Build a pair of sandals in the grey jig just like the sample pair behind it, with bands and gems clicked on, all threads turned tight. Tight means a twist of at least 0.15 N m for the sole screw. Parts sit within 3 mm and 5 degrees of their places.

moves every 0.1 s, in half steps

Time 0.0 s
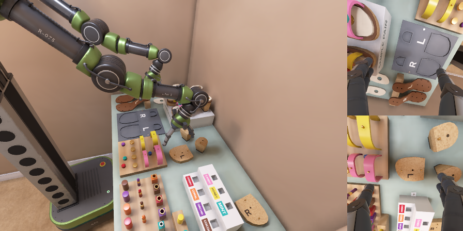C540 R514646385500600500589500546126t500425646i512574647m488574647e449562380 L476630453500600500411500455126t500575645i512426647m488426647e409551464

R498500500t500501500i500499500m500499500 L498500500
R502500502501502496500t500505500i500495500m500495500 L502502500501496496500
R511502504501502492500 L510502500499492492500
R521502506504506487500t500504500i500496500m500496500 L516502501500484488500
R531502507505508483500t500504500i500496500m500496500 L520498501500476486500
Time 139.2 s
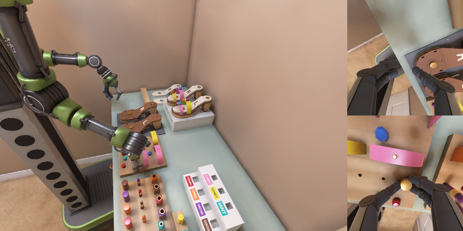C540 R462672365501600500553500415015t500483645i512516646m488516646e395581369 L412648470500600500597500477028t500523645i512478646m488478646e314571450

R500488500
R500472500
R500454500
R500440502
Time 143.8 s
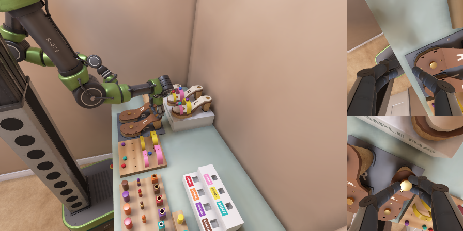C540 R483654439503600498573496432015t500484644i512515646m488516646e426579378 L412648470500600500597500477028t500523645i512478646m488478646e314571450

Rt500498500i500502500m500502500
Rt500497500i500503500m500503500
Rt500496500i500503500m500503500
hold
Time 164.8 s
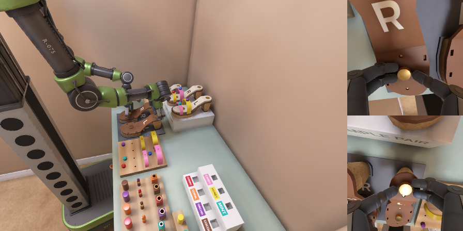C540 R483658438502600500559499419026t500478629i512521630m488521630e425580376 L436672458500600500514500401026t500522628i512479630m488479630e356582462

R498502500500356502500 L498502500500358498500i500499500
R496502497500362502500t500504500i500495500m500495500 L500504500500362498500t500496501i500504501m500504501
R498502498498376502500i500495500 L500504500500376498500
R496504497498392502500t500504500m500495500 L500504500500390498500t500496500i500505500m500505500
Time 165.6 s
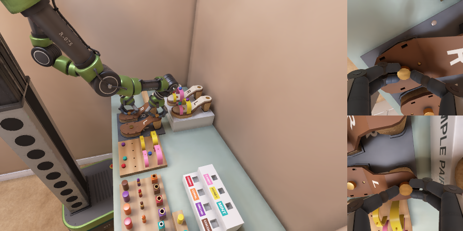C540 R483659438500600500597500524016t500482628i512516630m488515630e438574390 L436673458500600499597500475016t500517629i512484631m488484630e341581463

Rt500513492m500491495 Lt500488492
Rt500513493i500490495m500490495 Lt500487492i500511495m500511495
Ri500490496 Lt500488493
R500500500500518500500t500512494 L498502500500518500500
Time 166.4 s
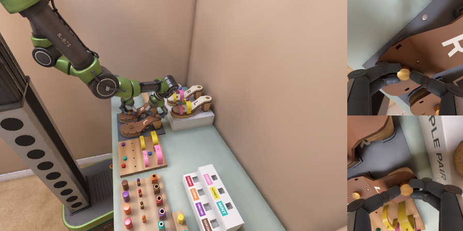C540 R483659438501600500600499494014t500484627i512515630m488515629e436575387 L436673458500600501585501448014t500516628i512484630m488485629e343581462

R500502500500630500500 L499502496498630500500
R500502500502638500500 L498502498498640500500
R500502502502642500500 L498502498498642500500
R502502500502642498500 L498502500498644500500
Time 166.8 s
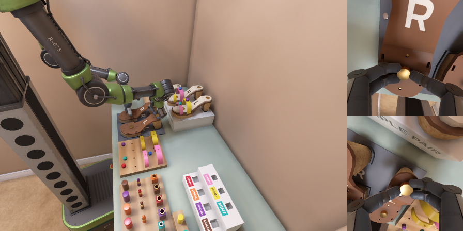C540 R483659439501600499571499429014t500484627i512515630m488515629e428579379 L435673458500600501529501404014t500516627i512484630m488485630e353582462

R502502500502642498500 L498502500498644500500
R502502500502642498500 L498502500500644500500
R500502500502640498500 L498502500500638502500
R500502500502632498500 L498502500500632502500
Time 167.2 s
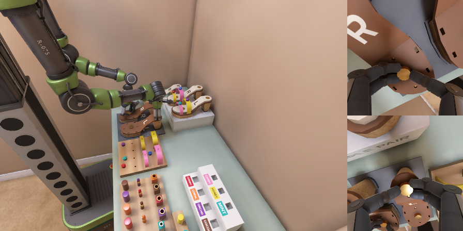C540 R483659439500600499500499400014t500484627i512515630m488515630e417581371 L435673458501600500452501412014t500516627i512484630m488485630e365582464

R500502500502616498500t500508496i500493496m500493497 L498500500502616502500t500491496i500508497m500507497
R500498500504580499500t500502499i500498499m500498499 L498498500502582502500t500497499i500503499m500502499
R500496500502536498500t500499500i500501500m500501500 L498498500502536502500t500501500i500499500m500499500
R500498502502478498500t500498500i500502500m500502500 L500498500500478500500t500502500i500498500m500498500
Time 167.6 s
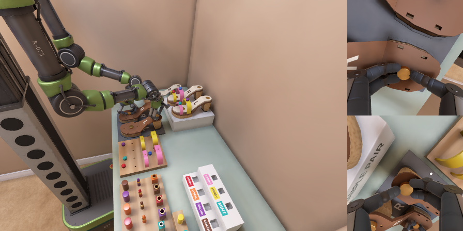C540 R483659439500600500451500413017t500483628i512516630m488516630e412582368 L435673458500600500415500447016t500517628i512483631m488484630e372581463

R498498502500430498500t500497500i500503500m500503500 L500500500500430500500t500503499i500497499m500497499
R498500500500394500500t500497500i500503500m500503500 L500500498500394500500t500503499i500497499m500497499
R498500502500372500500 L502500498500374500500
R498500502500362500500i500502500m500502500 L500502498500362500500i500498500m500498500
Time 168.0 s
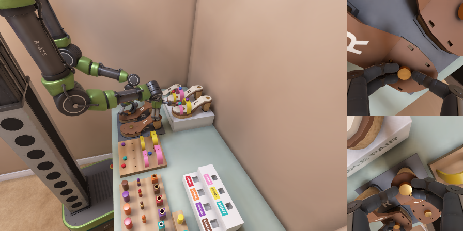C540 R483658438500600499495499400023t500479628i512520630m488520630e416582371 L435672458500600500448500414023t500520628i512480630m488480629e366582464

R498500502502358500500t500499500i500502500 L500502500500358500500t500501501i500498501m500498501
R498500502502358500500t500499501 L500502500498358500500t500502502
R498500500502358502500t500500501i500499500m500499500 L500500500498358500500t500501502i500501501m500500501
R498500500500358502500t500503501i500495500m500496500 L500502500498358498500t500496501i500505500m500504500
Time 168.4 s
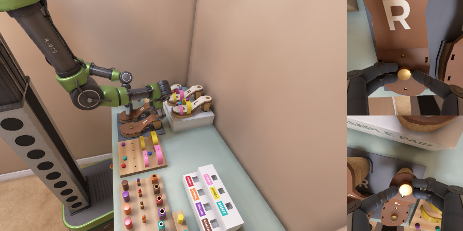C540 R483658439502600500567499426025t500479629i512521630m488521630e426580378 L436672458499600500524500403026t500522629i512479631m488479630e354582462

R496502499498358502500t500504500 L500502500500358498500m500505500
R496502497498368502500t500504500i500495500m500496500 L498504500500368498500t500495500i500505500m500505500
R496504497498382502500t500499500i500496500m500496500 L498504500500382498500t500501500i500504500m500505500
R498504498498396502500t500503499i500498499m500498499 L500506500500396498500t500497498i500502499m500502499
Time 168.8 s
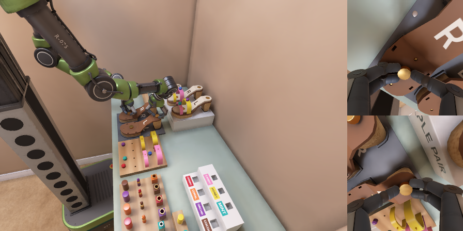C540 R483658438501600500600499491018t500481629i512516631m488516630e435576386 L436672458499600500583501445017t500518629i512484631m488484631e343581462

R498504498500442502500t500509495i500495497m500495497 L500506500500444498500t500491495i500506497m500505497
R498504500500502502500t500514491i500491494m500491495 L500506498500502498500t500486492i500509495m500509495
R500502500500554500500t500513492i500491495 L498504498500554498500t500487492i500509495m500509495
R500502502500590500500i500490495m500490495 L498502498500590498500t500487492i500510495m500510495
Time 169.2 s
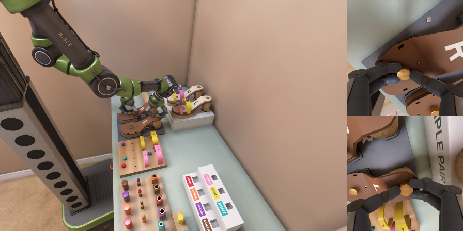C540 R483659438501600500600499505014t500484627i512515629m488516629e437575388 L436673458499600500590501457014t500516627i512485630m488484629e342581462

R500502502500614500500t500512494i500490496m500490496 L498502498500614498500t500487493
R500502502502630500500 L498502498498630498500
R500502500502638500500 L498502498498640498500
R500502500502642500500 L498502498498644500500
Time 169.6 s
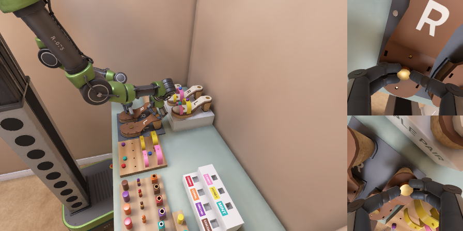C540 R483659439501600499582499443014t500484627i512515630m488515629e430578381 L436673458500600501545501411014t500516627i512485629m488485629e350582462

R500502500502644500500 L498502498498644500500
R500502500502644498500 L498502500500644500500
R502502500502642498500 L498502500500642502500
R502502500502638498500 L498502500500638502500
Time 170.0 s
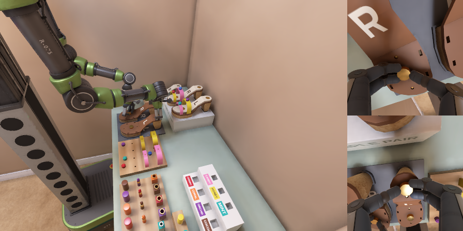C540 R483659439500600498517498401014t500484627i512515630m488515629e419581373 L435673458501600500468501405014t500516627i512485629m488484629e362582463

R502502500502630498500 L498502502500630502500
R500500500505614497500t500508496i500493497m500493497 L498500502500614502500t500492496i500507497m500507497
R500498502505576497500t500502499i500498499m500498499 L498498502502578502500t500498499i500502499m500502499
R500496502503530496500t500499500i500501500m500501500 L500496500502530500500t500501500i500499500m500499500
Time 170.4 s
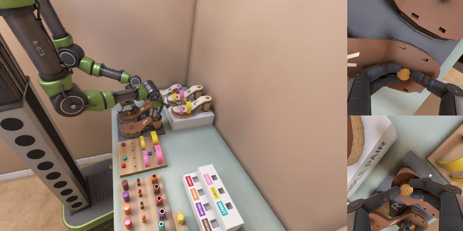C540 R483659438500600499454499411015t500483628i512515630m488516630e412582368 L435673458500600499417500444015t500516628i512484630m488484630e371581463

R500498502500472498500t500498500i500502500m500502500 L500498498502472500500t500502500i500498500m500498500
R498498500500426500500t500497500i500503500m500503500 L500498498500426500500t500503500i500497500m500497500
R496500499500392500500i500503500m500503500 L500500498500392500500t500503499m500497499
R496500501500372500500t500498500 L500500498500372500500
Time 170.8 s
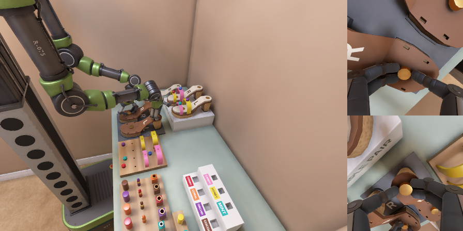C540 R483658438500600499479499402022t500480628i512518630m488519630e414582369 L435672458500600500435500424022t500520628i512481630m488481630e368581464

R496500501500362500500 L500502498500362500500t500501500i500498500m500498500
R500498502502358500500 L500502498498358500500t500502501i500498500m500498501
R498500502502356502500i500502500m500501500 L500502500498358500500i500498500
R498500500502356502500t500499501 L500502500498358498500t500502501m500499501
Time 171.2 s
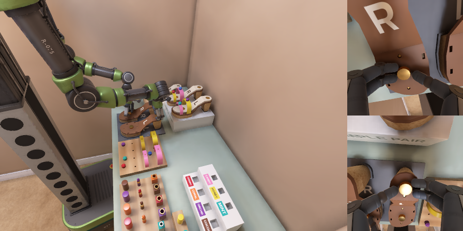C540 R483658438501600499553499415024t500479628i512520630m488520630e424580376 L436672458499600500506500400026t500522628i512479630m488479630e357582463

R498502500500356502500t500498501i500502500m500501500 L500502500500358498500t500501501
R498502500500358502500t500501501i500498500m500498500 L500502500500358498500t500499501i500502500m500502500
R496502497498370502500t500504501i500495500m500495500 L500502500500368498500t500496501i500504500m500505500
R496502497498384502500 L498504500500384498500i500504501
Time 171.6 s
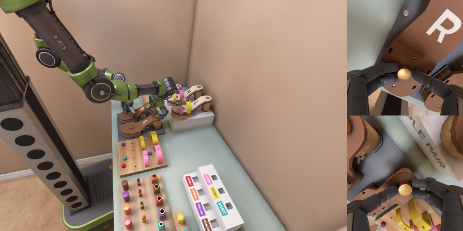C540 R483658438501600500597499477022t500480629i512519630m488519630e434576384 L436672458499600500575501433023t500521629i512480630m488480630e345581461

R498504498498398502500t500502500i500495500m500495500 L500506500500398498500t500496500i500504500m500505500
R500504498500426502500i500499500m500499500 L500506498501426496500t500501500i500505500m500504500
Rt500507497i500496498m500496498 Lt500497499i500503499m500502499
Rt500512493i500492495m500492495 L500504500t500491495i500506496m500506496
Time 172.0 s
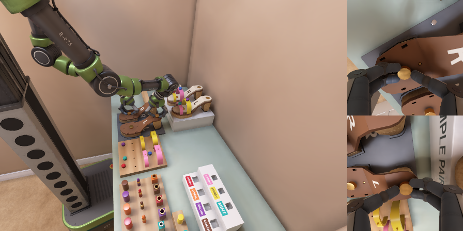C540 R483659438500600500597500523017t500482629i512516630m488516630e438574390 L436673458500600500597500474017t500518628i512484631m488484630e341581463

Rt500514492i500490495m500491495 L500504500t500486492i500509495m500509495
Rt500513492i500489495m500489495 Lm500509495
Rt500512493 L500502500500500500500t500487493i500510496m500510496
hold
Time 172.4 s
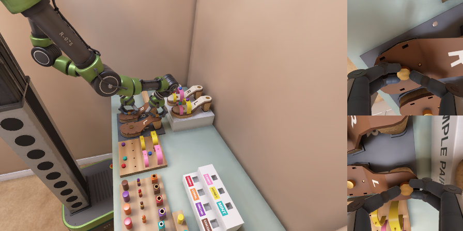C540 R483659438500600500597500525014t500484628i512515630m488515630e438574390 L436673458500600500597500476014t500516627i512484630m488485629e341581463

hold
R498502500
hold
L498502500500502500500
R500502500500522500500 L498502500500522500500
R500502500500550500500 L498502500500550500500
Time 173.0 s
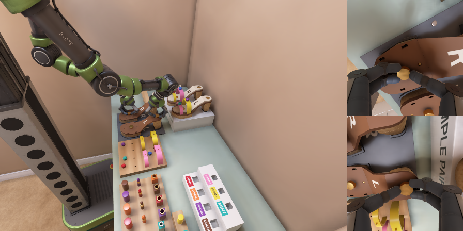C540 R483659438500600500598500520014t500484628i512515630m488515630e438574390 L436673458500600500596500471014t500516627i512484630m488485630e341581463

R500502500500576500500 L498502498500574500500
R500502500500598500500 L498502498500598500500
R500502502500616500500 L499502496498618500500
R500502502500632500500 L498502498498634500500
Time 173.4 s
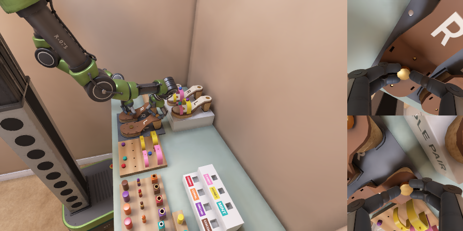C540 R483659438501600499594499467014t500484627i512515630m488515630e434576385 L436673458499600501567501426014t500516627i512484630m488485630e345581461

R500502502502640500500 L498502498498640498500
R500502500502642500500 L498502498498642498500
R502502500502642498500 L498502498498642500500
R502502500502642498500 L498502500498644502500
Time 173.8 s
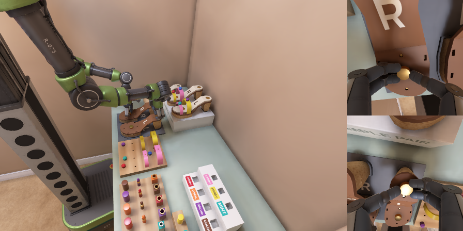C540 R483659439500600499543499410014t500484627i512515630m488515630e424580376 L435673458501600501496501400014t500515627i512484630m488485630e356582463

R502502500502642498500 L498502500500644502500
R500502500504638499500 L498502500500638502500
R500502500502630498500 L498502502500630502500
R500500500502610498500t500507497i500494497m500493497 L498500502502610502500t500493497i500507497m500507497
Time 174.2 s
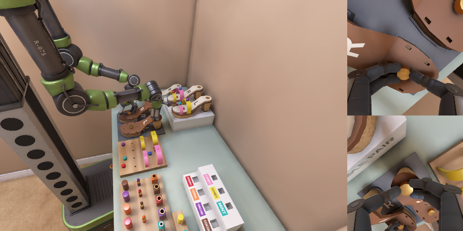C540 R483659438500600499470499405014t500484627i512515630m488515630e414582370 L435673458501600499429500430014t500516628i512484630m488485630e368581464

R500498502502572498500t500501500i500499500m500499500 L500498500502574502500t500499500i500501500m500501500
R500496500502524498500t500499500i500501500m500501500 L500498500502524500500t500501500i500499500m500499500
R500498500502466498500t500498500i500502500m500502500 L500498498500468500500t500502500i500498500m500498500
R498498500500422498500t500497499i500503499m500503499 L500500498500422500500t500503499i500497499m500497499
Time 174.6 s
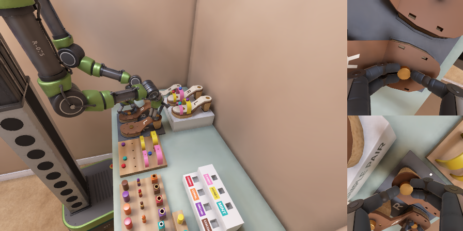C540 R483658438500600500460500409019t500482628i512517630m488518630e412582368 L435672458500600500421500439019t500518628i512482631m488482631e371581463

R498500502500388500500t500497499i500503499m500503499 L500500498500388500500t500503499i500496499m500497499
R497500504500372500500 L500500500500370500500m500497499
R498500502500362500500t500499500i500503500m500502500 L500502500500362500500i500498500m500498500
R498500502502358500500t500499502i500502501m500502501 L500502500498360500500t500502501i500499501m500498501
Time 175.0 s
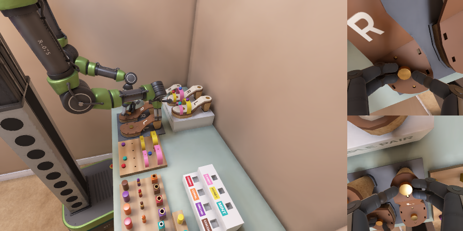C540 R483658439501600499527499404024t500479627i512521630m488520630e418581372 L436672458500600501479501402025t500521628i512479630m488479630e363582463

R498500500502356500500t500498502 L500502498498358500500i500499501
R498500500502356502500t500501502i500497501m500498501 L500500498498358498500t500499502i500503501m500502501
R498500500500358502500t500504500i500495500m500495500 L500502500500356498500t500496501i500505500m500505500
R496502499498360502500t500505500i500495500m500495500 L500502500500358498500i500505500m500505500
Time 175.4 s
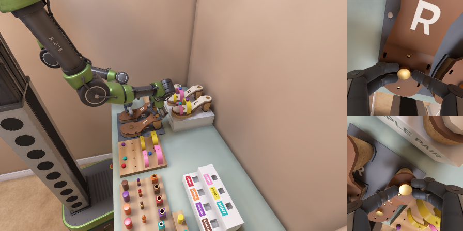C540 R483658439502600500588499452020t500481629i512518631m488518631e430578380 L436672458499600501555501416021t500519629i512482631m488482631e350582462

R496504497498372502500t500502500i500495500m500495500 L498504500500370498500t500495500i500505500m500505500
R496504497498384502500t500501499i500499499m500499499 L498504500500386498500t500499500i500501500m500501500
R498504498498402502500t500507496i500496497m500495497 L500506500500404498500t500494496i500504497m500505497
R498504500500454502500t500512493i500492495m500492495 L500506500500456498500t500489493i500508495m500509495
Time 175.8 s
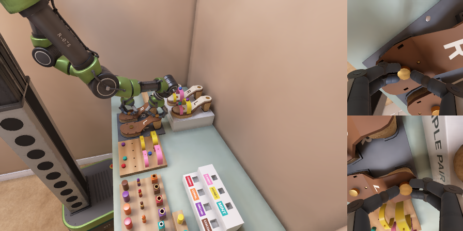C540 R483659438501600500599499513017t500482628i512516630m488516630e437575388 L436673458499600500593501464016t500517628i512484630m488484630e342581462

R498504500500512502500t500513492i500490495m500490495 L500504498500514498500t500487491i500510494m500510494
R498502500500562500500t500513492i500489495m500489495 L498502498500562498500t500487493i500510495m500510495
R500502500500596500500t500512493 L498502498500594498500t500488494i500510496
R500502502502618500500t500512494 L498502498498618498500
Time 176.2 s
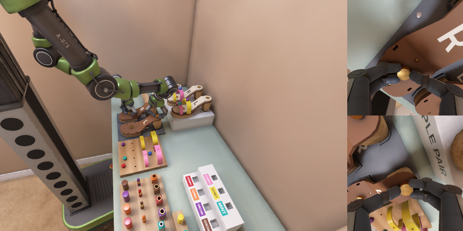C540 R483659438501600500598499482014t500484627i512515629m488515629e435576386 L436673458499600501578501438014t500516627i512485629m488485629e343581462

R500502502502632500500t500510495i500491496m500491496 L499502496498634498500
R500502502502640500500t500511494i500490495m500490495 L499502496498642500500
R500502500502642500500 L498502498498642500500
R502502500502644500500 L498502498498642502500
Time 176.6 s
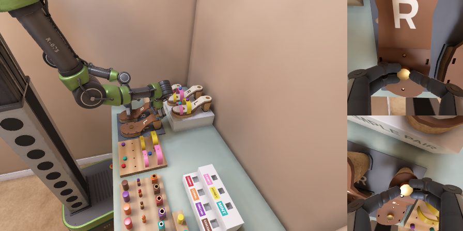C540 R483659439501600499559499419014t500484627i512515630m488515629e427579378 L436673458501600501513501401014t500516627i512485630m488484629e353582462

R502500500502644500500 L498502500498644502500
R502500500502642498500 L498502500500644502500
R500500500502636498500 L498502502500638502500
R500502500502630498500t500510496i500491496m500491496 L498502502502630502500
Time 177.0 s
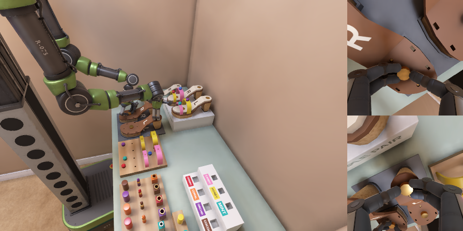C540 R483659438500600498485498401014t500484627i512515630m488515630e416582371 L435673458502600500440501420014t500516627i512485630m488484629e366582464

R500500502505606497500t500505498i500495498m500495498 L498500502502608502500t500494497i500506498m500506498
R500498502505570497500t500501500i500499500m500499500 L498498500502570502500t500499500i500501500m500501500
R500496502502518498500t500499500i500501500m500501500 L498496500502518502500t500501500i500499500m500499500
R500498500500462500500t500498500i500503500m500502500 L500498498500462502500t500502499i500498499m500498499
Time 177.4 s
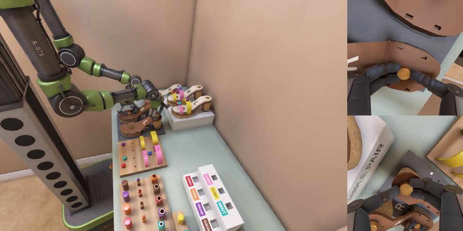C540 R483659439500600500452500412017t500482628i512517631m488517630e412582368 L435672458500600500416500445018t500518628i512483630m488483630e372581463

R498498500500416500500t500497499i500504499m500503499 L500498500500418500500t500503499i500497499m500497499
R496500499500386500500 L500500500500386500500m500497499
R498498502502370500500t500498499m500502499 L500500500500370500500t500502500i500498500
R496500501502362500500t500499500i500502500m500502500 L498502498500362500500t500501501i500498501
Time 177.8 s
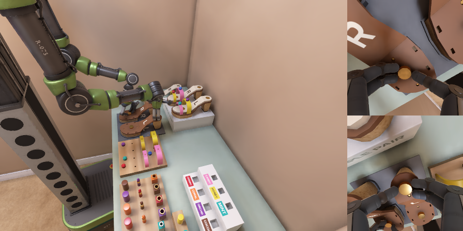C540 R483658438501600499510499400023t500479627i512520630m488520629e416582371 L436672458500600500462501408023t500520627i512481630m488480629e365582464

R498500502502358500500t500499502m500502501 L500502498498358500500t500502502i500498501m500498501
R498500502500356500500t500498502i500502501 L500502498498358500500
R498500502500356502500 L500502500498356500500t500502501
R498500500500356502500 L500502500500358500500i500499500
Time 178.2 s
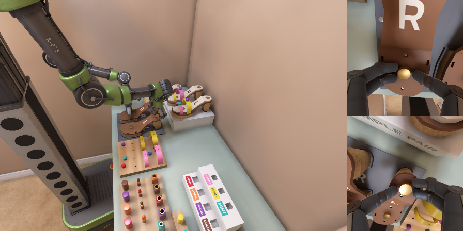C540 R483658438502600500578499437026t500478629i512522630m488521630e427579378 L436672458499600500539500408026t500522629i512479630m488478630e353582462

R498502498500360502500t500503500i500496500m500496500 L498502500500360498500t500496500i500504500m500504500
R498502498500374502500t500504500i500495500m500495500 L498504500500374498500i500505500
R496504497498388502500t500504501i500495500 L498504500501388496500m500504500
R496504499498404502500t500499501i500495500m500495500 L500504500501404496500t500501501i500505500m500504501
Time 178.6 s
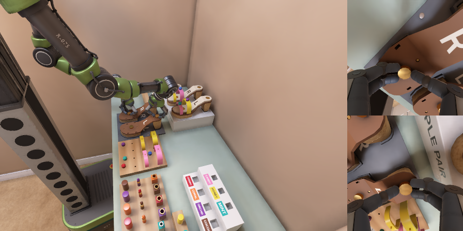C540 R483658438501600501600499502019t500481629i512517630m488517630e436576386 L436672458499600500589501454019t500519629i512483631m488482630e343581462

R498504500498432502500t500501500i500499500m500499500 L502504498501432496500i500499500m500504501
Rt500507496i500496497m500495497 L502504498498462498500t500496499i500503499m500502499
R498504500500484500500t500512492i500492495m500492495 Lt500490495i500507496m500505496
Rt500510494i500493496m500493496 Lt500486491i500512494m500509494
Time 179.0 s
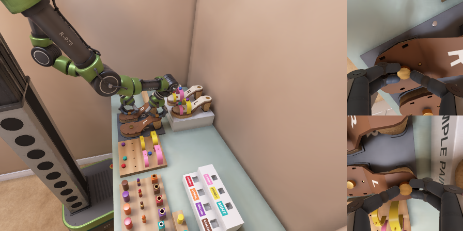C540 R483659438500600500597500525016t500483627i512516630m488516630e438574390 L436673458500600499597500476015t500516628i512484630m488484630e341581463

Rt500508496i500494497 Lt500488492
Lt500488493m500510495
R498502500500514500500t500508496i500493497 L498502500502512500500i500512495
R500502500500540500500m500492496 L496502499502538500500
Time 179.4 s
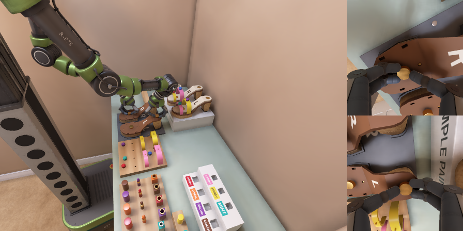C540 R483659438501600500598499522017t500483628i512516630m488516630e438574390 L436673458500600500596500473014t500516627i512484630m488485629e341581463

R500502500500566500500t500509495 L496502499500564500500m500509496
R500502500500588500500i500492496 L498502498500588500500t500491496i500509496m500506497
R500502500502610500500t500511494i500491496m500490495 L498502498498610500500
R500502500502626500500t500512494i500491495 L498502498498628500500t500489495i500511495m500508496
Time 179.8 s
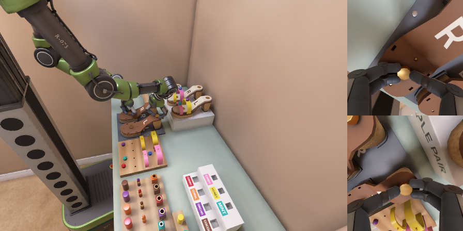C540 R483659438501600500596499474016t500483627i512516630m488516630e435576385 L436673458499600501573501432014t500516627i512484630m488485630e344581461

R500502500502638500500 L498502498498638500500t500488494m500509496
R500502502502642500500t500511494 L498502498498644500500
R500502502502642500500i500490495 L498502498498644500500i500512494
R500502502504642501500 L498502500498644500500
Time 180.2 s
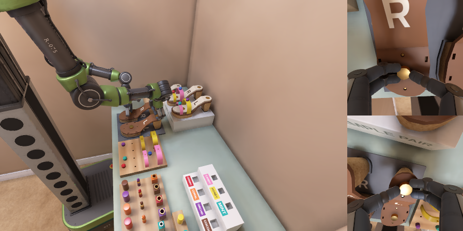C540 R483659439501600498550498414016t500483627i512516630m488516630e425580377 L435673458501600501504501400014t500515627i512484630m488485630e355582462

R500502500504642501500 L498502500498644502500
R502502500504640499500 L498502500500642502500
R502502500504634499500 L498502500500634502500
R502502502502622498500t500509496i500492496m500491496 L498502500502622502500t500491495i500510495m500507496
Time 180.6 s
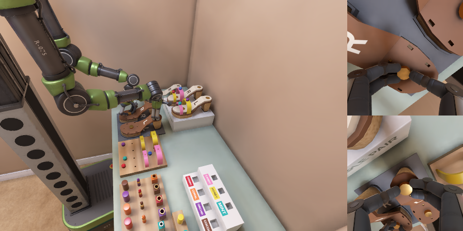C540 R483659438500600498476498403016t500483627i512516630m488516630e415582370 L435673458502600500433501425014t500516627i512484630m488485630e367581464

R502500502504588499500t500503499i500497499m500496499 L498500500502588502500t500496499i500504499m500503499
R500498502503546496500t500499500i500501500m500501500 L498498500502548502500t500501500i500499500m500499500
R500498500502488498500t500498500i500502500m500502500 L500496500500490502500t500502500i500498500m500498500
R498498500500438498500t500497500i500503500m500503500 L500498498500440502500t500503499i500498499m500497499
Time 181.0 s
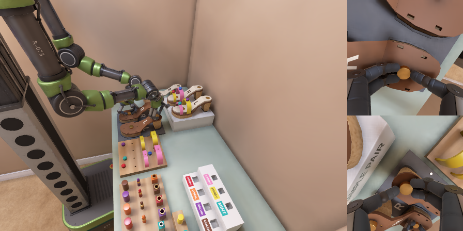C540 R483658439500600500456500410020t500481628i512518630m488518630e412582368 L435672458501600499418500442019t500518628i512482631m488483631e371581463

R498500500500400500500i500503500m500503500 L500500498500400502500t500503499i500497499m500497499
R498500502500376500500 L500500498500376500500t500503500
R498500502502364500500 L498502500500364500500i500497500m500497500
R498500502502358500500 L500502500500360500500t500502502
